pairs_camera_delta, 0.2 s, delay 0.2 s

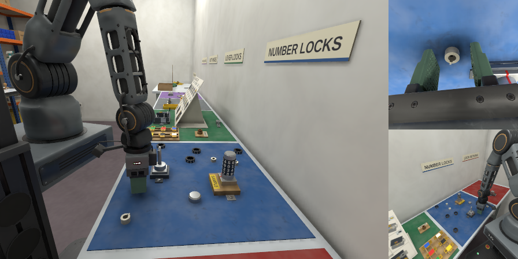R -153 147 518, -6 94 33, -24 -33 91, 45. Base. Camera 338, 5 -94 -32

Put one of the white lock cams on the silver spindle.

position x=+0 y=+8 z=+3 rotation rx=-0.3 ry=+0.1 rz=-0.5 grip=-45
